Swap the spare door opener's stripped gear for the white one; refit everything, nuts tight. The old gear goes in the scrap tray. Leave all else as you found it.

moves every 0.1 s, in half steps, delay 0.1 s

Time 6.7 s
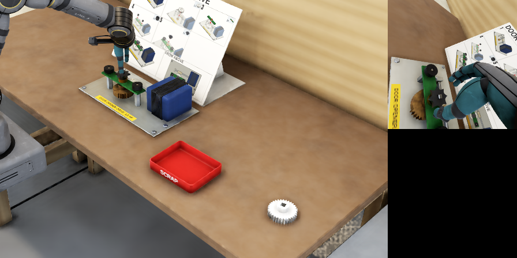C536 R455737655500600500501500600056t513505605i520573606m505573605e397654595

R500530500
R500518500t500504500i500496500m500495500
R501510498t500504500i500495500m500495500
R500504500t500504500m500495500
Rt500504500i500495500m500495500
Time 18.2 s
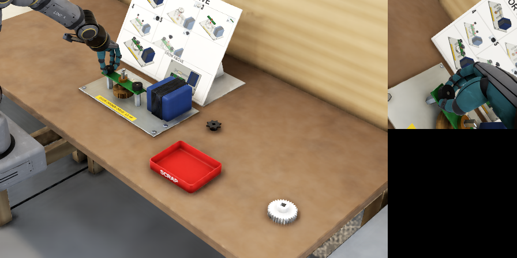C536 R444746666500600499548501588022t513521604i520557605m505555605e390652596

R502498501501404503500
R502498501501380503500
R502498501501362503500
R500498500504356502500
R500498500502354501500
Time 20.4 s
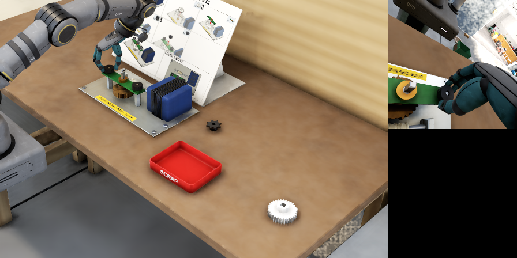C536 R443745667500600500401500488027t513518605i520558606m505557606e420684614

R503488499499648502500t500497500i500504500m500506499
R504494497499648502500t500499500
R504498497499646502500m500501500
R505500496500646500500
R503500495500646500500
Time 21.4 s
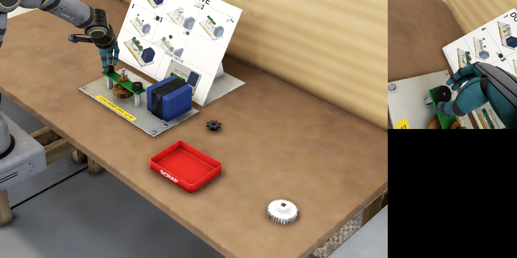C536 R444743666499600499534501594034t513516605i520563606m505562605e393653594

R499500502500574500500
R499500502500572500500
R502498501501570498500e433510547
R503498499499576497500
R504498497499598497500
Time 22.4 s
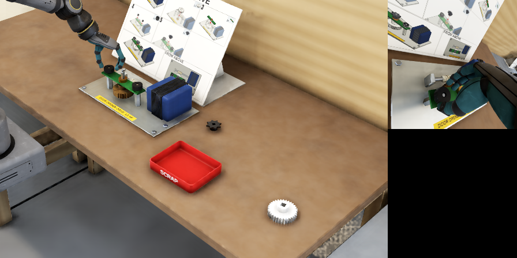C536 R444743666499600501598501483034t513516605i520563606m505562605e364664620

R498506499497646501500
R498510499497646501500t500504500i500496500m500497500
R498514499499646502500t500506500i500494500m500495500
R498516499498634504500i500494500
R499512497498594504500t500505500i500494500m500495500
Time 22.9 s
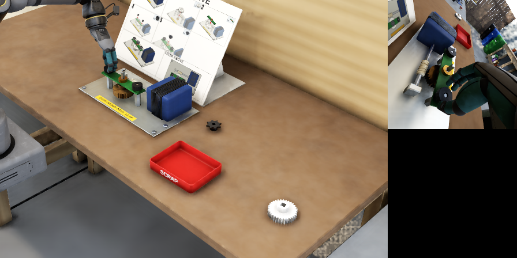C536 R444744666501600501532501405029t513518605i520560606m505560605e376685636

Rt500499500i500498500m500495500
R499504497t501505499i499497499m500499499
R498502499501492503500t502512497i499496498m500497498
R500502500502448501500t502519495i499493498m500495498
R501500498500402500500m500494498
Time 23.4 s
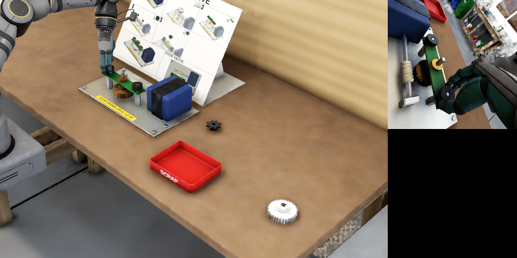C536 R443745666500600500492500400025t512519605i520556605m505557605e387691638

R502498496500370500500i499492498
R503498495498358499500
R505498496498354499500i498491498
R505498496498352499500m500494498
R504500497498352499500
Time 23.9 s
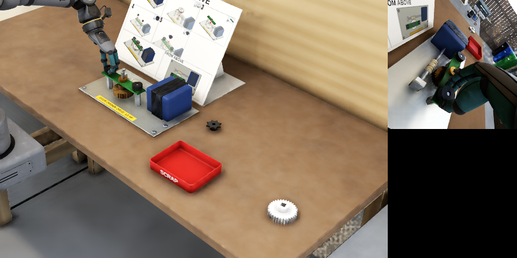C536 R444745666499600501570501428023t513521604i520556605m505556605e368677631

R504500497500354500500
R504502497500354500500
R504502497502360501500
R501500498503380499500
R503500499503406499500
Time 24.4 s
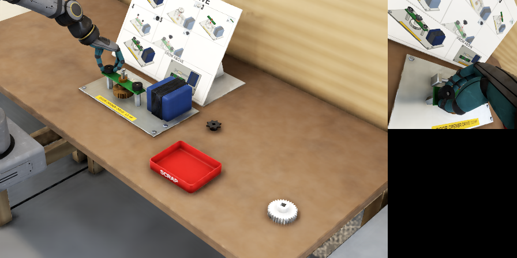C536 R444746666499600499596501526023t514520604i520556606m505556604e371658612

R503500499501424498500e574478439
R504500497500430500500t499517495
R504500497500430500500e567496453
R504500497500426500500
R503498499502424501500
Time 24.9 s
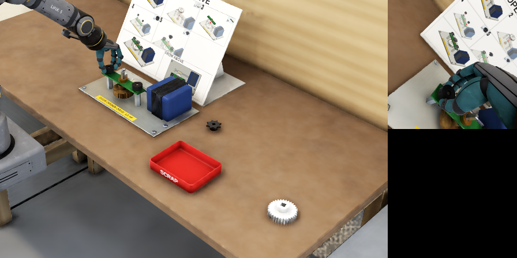C536 R444745666500600499564501577023t513521604i520557606m505556605e387652597

R504498500502420501500
R504498502504400502500
R504498502502378501500
R504498502504362502500
R504498502502356501500
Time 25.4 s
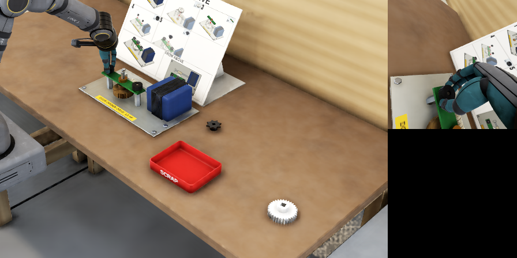C536 R444745666500600499503501600023t512521604i520556606m505557605e401656592

R502500501501354503500
R502500501502354501500e575588561
R502500501499354502500
R500500500500354500500
R500500500500354500500
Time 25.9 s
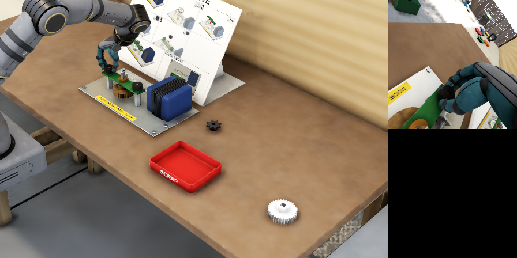C536 R444745666500600500414500551023t512521604i520556606m505556605e419671601

R500500500500362500500
R500500500499402502500
R500500500497448501500
hold
R500498500500496500500
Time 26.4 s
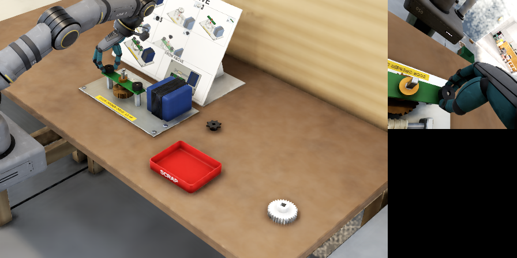C536 R444745666500600500405500469023t512521604i520556606m505556605e421688616

hold
hold
Rt500512497i499493498m500495499
R500496500500508500500t500504499i500498499m500498499
R500492500500548500500t500499500i500501500m500501500
R502488501500594500500t500499500i500501500
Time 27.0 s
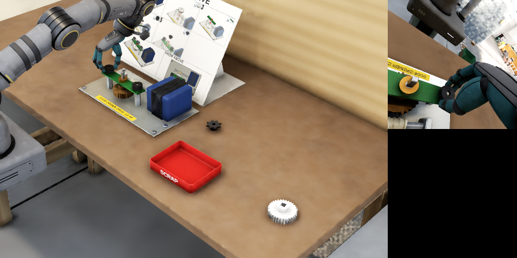C536 R443745667500600500405500470024t512520604i520557606m505557605e421688616

R503484499500628500500t500498500i499502500m500502500
R504484497500642500500t500498500i499502500m500503500
R504488497502646501500t500496500i500504500m500504500
R504494497502646501500t500497500i500504500
R504498497502646501500m500502500
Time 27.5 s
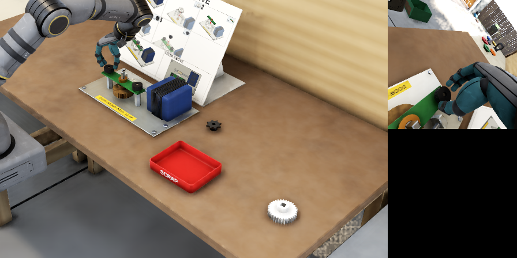C536 R444743667500600500419500558032t512517604i520561606m505560605e419672601

R505500496499646502500t501500500
R503500495500648500500m500501500
R503500495500644500500
R503498495501624498500
R502498496501600498500
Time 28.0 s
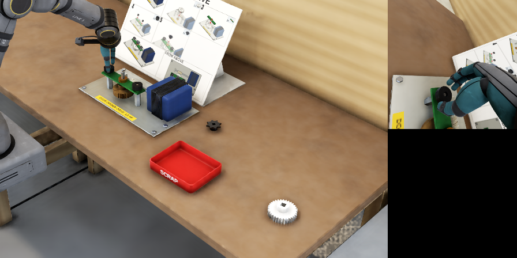C536 R444743666500600499511501599034t513516604i520563606m505562605e401655592

R503498499501582498500
R502498501500574500500
R502498501500572500500
R500498500500570500500
R500498500501568498500e441504540
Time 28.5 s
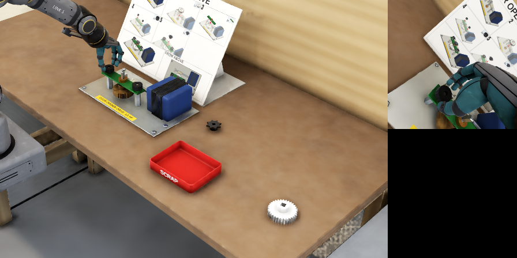C536 R444743666498600499566501575034t513516604i520563606m505562605e388652595

R502498501499570497500
R503500499499588497500
R504498500499614497500
R503496499497634496500
R503494499497644496500
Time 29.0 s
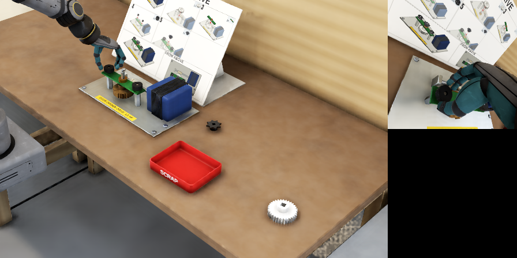C536 R444743666498600501598502520034t513516604i520563606m505562605e375654606

R500496500496646498500
R497500501498646499500
R497504501497646501500
R497508501497646501500t500502500i500497499m500499500
R497514501498646504500t500505500i500494499m500496500
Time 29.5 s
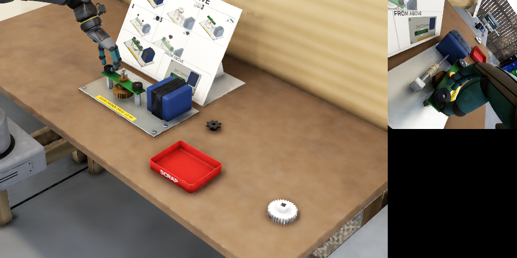C536 R444743666501600501565500424034t513516604i520563606m505562605e371671627

R497518501498642504500i500494500
R498514499498606504500t500504500m500496500
R499508497498560504500t500499500i500496500m500496500
Ri500501500m500496500
R499502497501502503500t501503500i500498500m500499500
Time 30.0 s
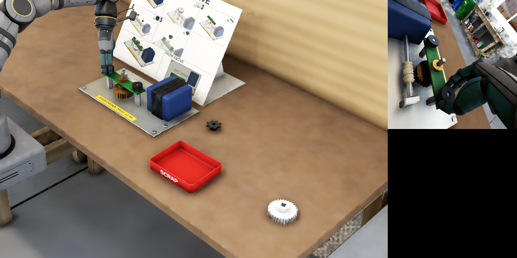C536 R444745666501600500492500400026t512518605i520557605m505557605e389688636

R501500498501462503500t501511498i499496499m500498499
R501500498500416500500t501517496i499492498m500496498
R501498498500376500500t501513497i499494499m500497499
R502498496500358500500t501513497m500496499
R502498496498354499500t501515496i499493498m500495498
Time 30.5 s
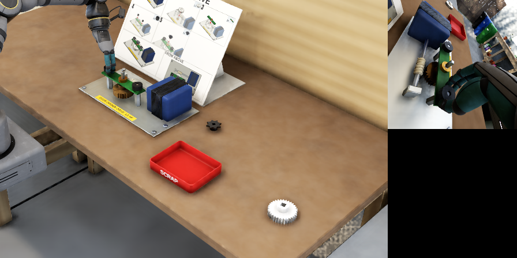C536 R444745666500600501538501407024t513520604i520557606m505556605e381682635

R504498497498352499500t500516496i499491497
R504498497499354497500
R504498497500354500500i499492498
R504498497500354500500i499493498
R502500496502354501500
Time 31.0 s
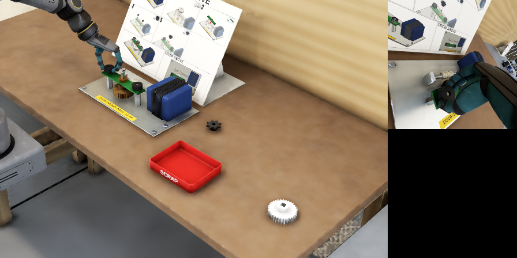C536 R444745666499600500599501489023t513520604i520556605m505556604e369663619

R501500498502374501500
R503498499503398499500
R503498499501420498500
R504498497501430498500e564490450
R505498498500432500500
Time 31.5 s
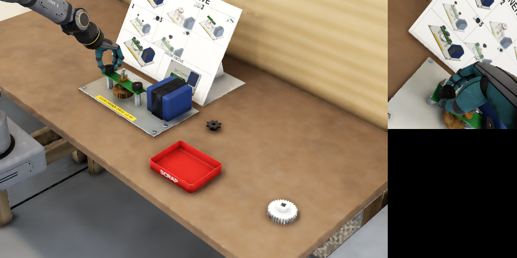C536 R444745666499600499576501565023t513521604i520557605m505557604e382653601

R505498498502430501500e565502457
R504498500502426501500
R504498502502424501500
R504498502502410501500t498514496i499490497
R504498502504388502500
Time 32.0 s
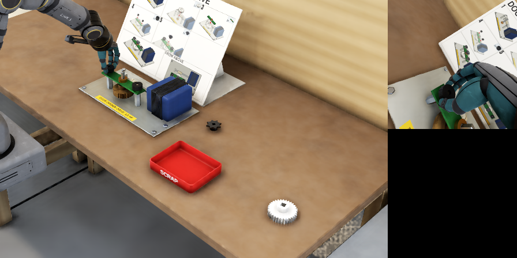C536 R444745666500600499533501594023t513522604i520558605m505557604e395653592

R504496502504368502500
R504496502504356502500
R502498501502354501500
R502498501501354503500
R502498501501354503500
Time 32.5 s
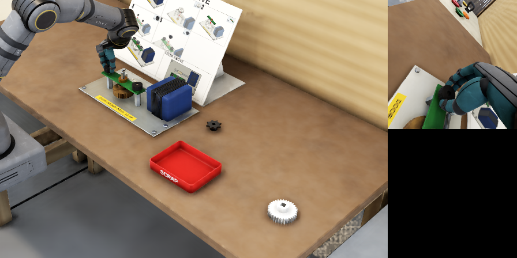C536 R444745666501600500441501581023t512521604i520556605m505557604e414663592

R502498501499354502500
R500498500500354500500
R500498500500356500500
R500498500499384502500
R500498500499430502500
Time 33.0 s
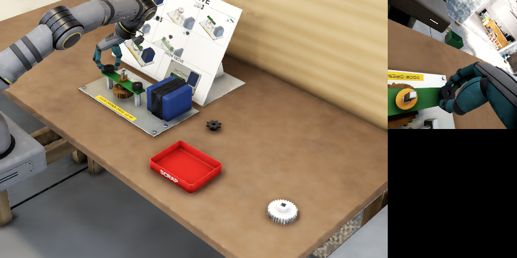C536 R444745666500600501401500487023t512521604i520557605m505557605e424684608

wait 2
Rt501515496i499492498
Rt501514496
Rt500507498i499496499m500497499
R501496498t499500500i499500500m500501500
R501492498500530500500t500499500i500501500
R500488500500576500500t500498500i500502500m500502500
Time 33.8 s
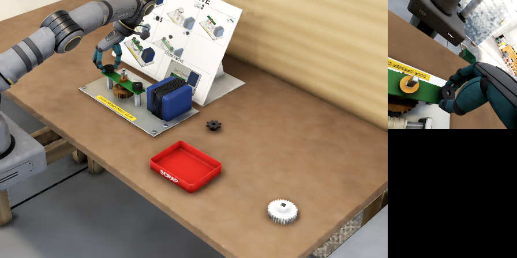C536 R444745666500600500405500468025t512520604i520557605m505557605e423690615

R502486501500618500500t500498500i500502500m500502500
R503484499500638500500t500497500i500503500m500503500
R504488497499646502500
R504492497501648503500i500502500m500502500e445396418
R504496497501648503500t501499500e426400433
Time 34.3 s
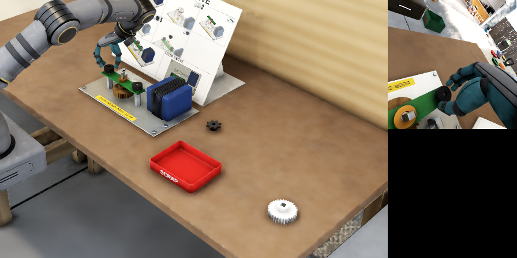C536 R444743667501600500409501541032t512517604i520561605m505561605e422675600

R504498497500648500500i500501500m500501500
R505500496500646500500
R503502495500646500500
R503502495500632500500
R503500495501610498500
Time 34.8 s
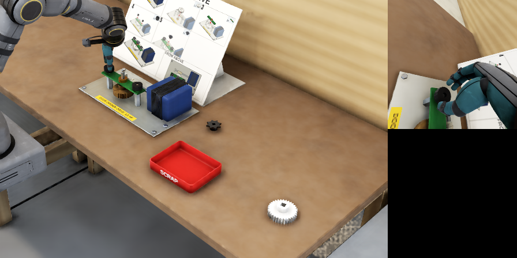C536 R444743667499600499492501600034t513516604i520562605m505562605e405657590

R502498496501588498500
R501498498501576498500
R500498500500572500500
R500498500500570500500
R502498501501568498500
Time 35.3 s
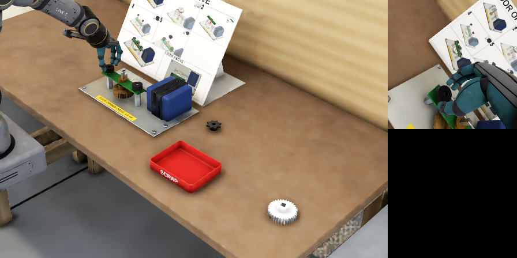C536 R444743666499600500558501582034t513516604i520562605m505562605e390652594

R503498499499568497500e448506541
R503498499499578497500
R505498498498602499500
R504496500499624497500
R503496499497640496500
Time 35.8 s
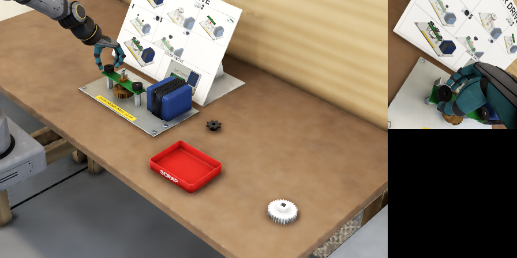C536 R444743666498600500592502539034t513516604i520562605m505562605e379653603

R500496500497646496500
R498500499496646498500
R497502501498646499500
R497506501497646501500
R497510501499646502500t500504500i500496500m500496500
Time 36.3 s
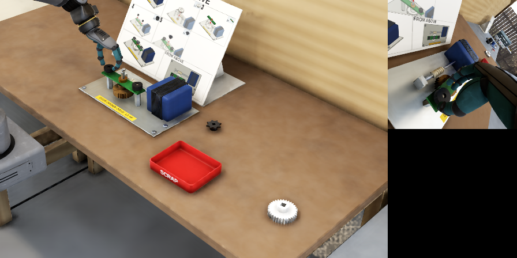C536 R444742666500600501580500440034t513516604i520562605m505562605e374667623

R497516501499646502500t500505500i500495500
R498516499498628504500t500505500i500495500m500496500
R498512499498584504500t500499500i500495500m500496500
R499506497i500495500m500496500
Ri499500500m500496500
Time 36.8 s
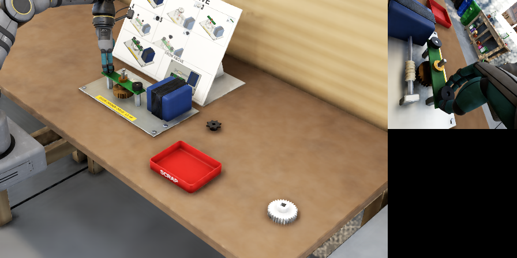C536 R444745666501600500496500400026t512519604i520557605m505558605e390686635

R501502498501484503500t501506499i499498499m500499499
R501500498502438501500t501513497i499495498m500497498
R503500499500394500500t501514497i499494498m500497498
R501498498500366500500t501511498
R502498496498356499500t500512498i499493499m500495499
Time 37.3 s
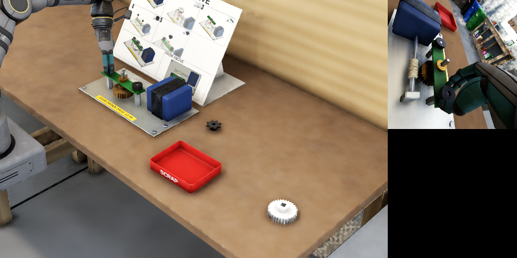C536 R444745666500600501518501402024t513520604i520556605m505556604e385682634

R502498496500354500500t500514497i499493498
R504498497500352500500t500516496i499492498m500494498
R504498497500352500500
R504498497501352498500
R501500498501354498500
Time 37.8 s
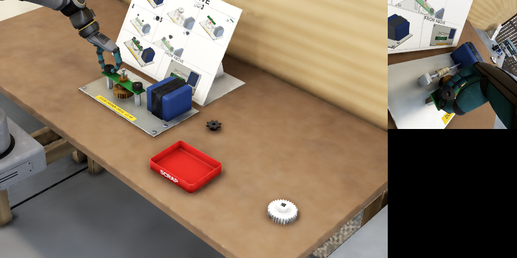C536 R444745666499600500595501468023t513520604i520555605m506555604e373662619

R501500498500364500500
R501500498500386500500
R501498498500408500500
R504498497503424499500
R504498497503430499500e560496452
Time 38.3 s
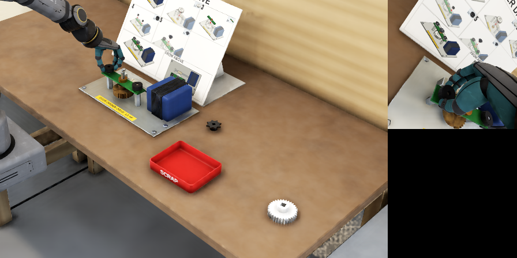C536 R444745666499600499582501557023t513521604i520556605m506556604e382653601

R504500497502430501500
R503500499500428500500
R504498500500426500500
R504498500502418501500e571520467
R502498501502396501500
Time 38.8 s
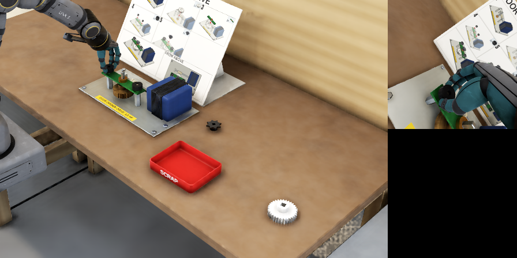C536 R444745666500600499543501590023t513521604i520557605m506556604e395653592

R502498501504374502500
R502498501504360502500
R502498501503354504500
R502498501501354503500
R502498501500354500500
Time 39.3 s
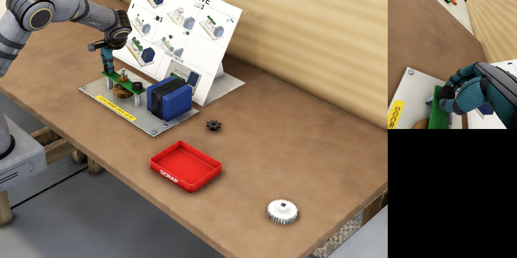C536 R444745666500600500458500591023t513521604i520556605m506556604e414663589

R501498498500354500500
R501498498500354500500
R501496498499354502500
R501496498499370502500
R499498497497412501500
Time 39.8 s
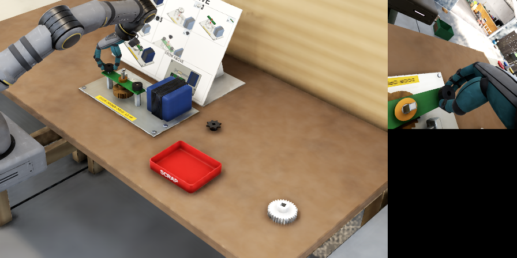C536 R444744667500600501400500506023t512521604i520556605m506556604e425683605

hold
hold
R501498498t500514496m499494498
Rt499509498i499494499m500496499
Rm500496499
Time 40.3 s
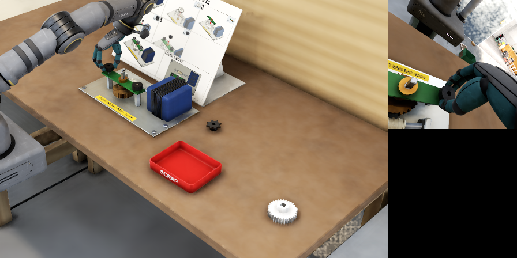C536 R443744666500600500405500468023t512521604i520556605m505556604e423690614

R500496500
R500490500t501510498
R500476500
R498464504
R489454512500506500500
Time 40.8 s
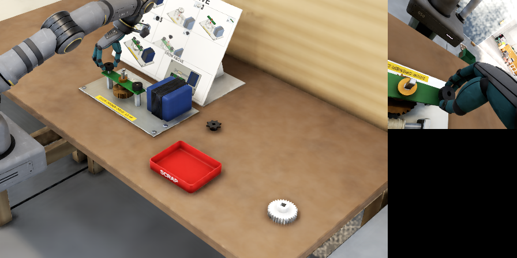C536 R443743666500600500405500468023t511520604i520556606m506556605e423690614

R476456526500520500500
R457468548500546500500
R445482568500574500500
R439492579502602501500t502511498i499494498
R442496583502622501500t502512497i499493498m500495498
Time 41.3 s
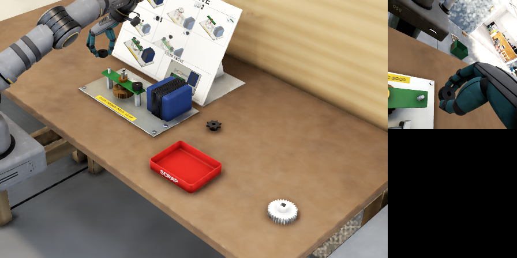C536 R437735674500600500401500489023t511520604i520556606m506556605e421686614

R448498579502632501500t502514496m499494498
R456500576502636501500t502515496i499492498
R463504573502636501500
R468506571502636501500
R471510570502636501500
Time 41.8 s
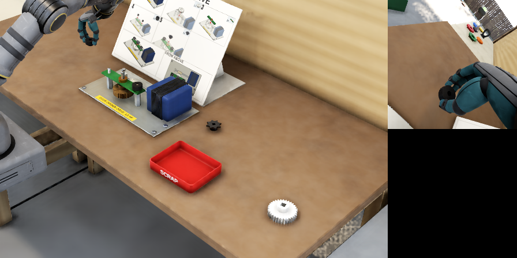C536 R426735691500600499432501573023t512521604i521556605m505556605e415670605

R475516570501634498500
R477520571503628499500
R480524570503622499500
R482530570503616499500
R485538569502612496500
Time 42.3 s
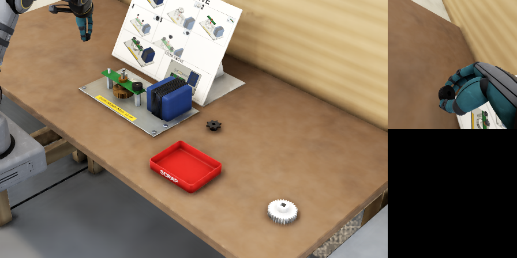C536 R421740706498600498520502598023t512521604i521556605m505556605e395662612

R488550563503600495500
R492562554504588493500
R496570538503564495500
R497572523500542496500
R500562509
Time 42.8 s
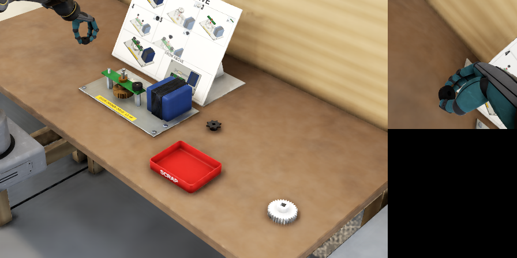C536 R418751718499600500579501562023t512521604i521556605m505556605e374676631

R501548503501508498500t502512497m501495499
R503530499t502509498i498494498m501496499
R501518498
R501508498
Rt501510498
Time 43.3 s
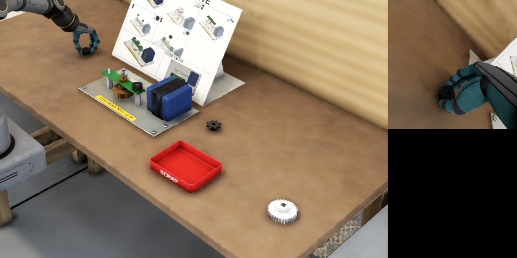C536 R418761720500600500584500554023t512521604i520556605m506556605e371683635

hold
hold
R503500499500502500500t500506499i500496499m500498499
Rt500501500i500499500m500499500
R501500498500504500500t500499500i500501500m500501500
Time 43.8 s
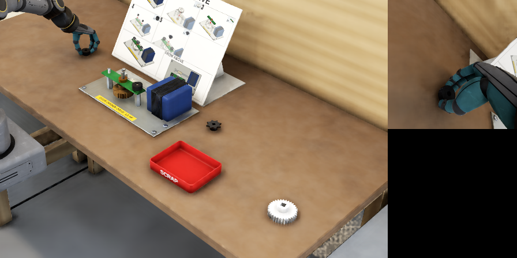C536 R418761720500600500584500554024t513520604i520556605m506556605e371684636

Rt500499500i500502500m500502500
R500500500500504500500t500498500i500503500m500503500
R502496501t500498500i500503500m500503500
R502480501t500494500i500507500m500507500
R502458496500502500500t500495500
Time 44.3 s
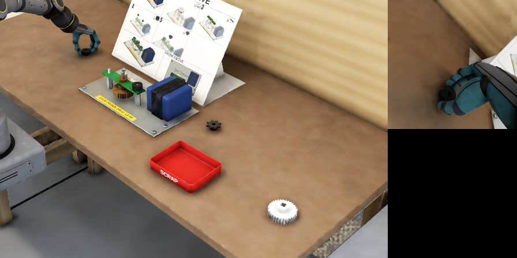C536 R418761720500600500585500552030t512517605i520560605m506560605e371684636

R504430488500508500500m500505500
R506414476500516500500
R510408454500532500500
R516416429499548502500
R522432404499572502500
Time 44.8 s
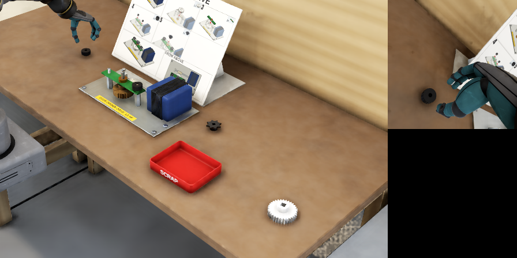C536 R419746715500600501591500542040t512513605i520565605m506565605e370678632

R532448386499592502500
R540464374498610499500
R548476372498622499500
R555486375497630501500
R561494381497634501500
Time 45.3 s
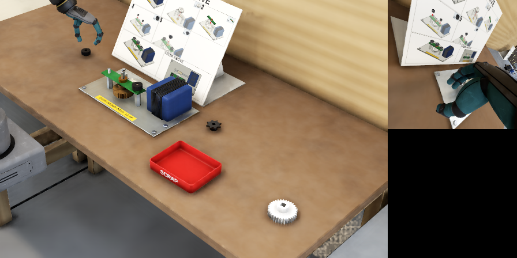C536 R426737691500600501596501471040t512513605i520565605m506565605e365672627

R566498383497636501500
R572500386497636501500
R581500386497634501500
R591500389497628501500
R596500396497614501500
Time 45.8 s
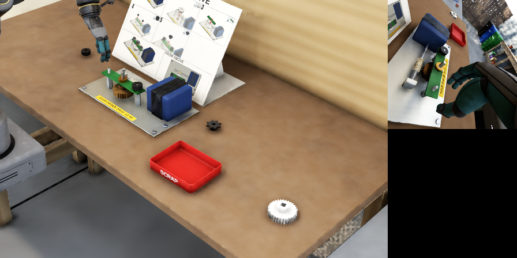C536 R441736667500600501529501404040t512513605i520565605m506566605e377678632

R597500403499596502500
R589500418499572502500
R581500429500552500500
R567500444500532500500
R553500458500518500500
